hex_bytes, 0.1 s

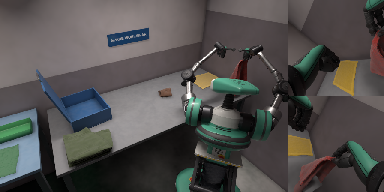R 815 640 1486, 9 93 37, 20 -38 90, 0, tips 16 40 124, 22 54 127, 5 52 124, -13 47 122, -27 48 109. L 659 641 1558, 19 93 33, -47 38 -80, 0, tips 14 -43 123, 22 -51 126, 4 -50 126, -12 -51 122, -27 -53 110. Base. Camera 1003, -2 55 84, 100 4 0

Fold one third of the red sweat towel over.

800800800800800800FFF800800800800800800800800800800800800800800800800800800800800800FFF800800800800800800800800800800800800800800800800800800
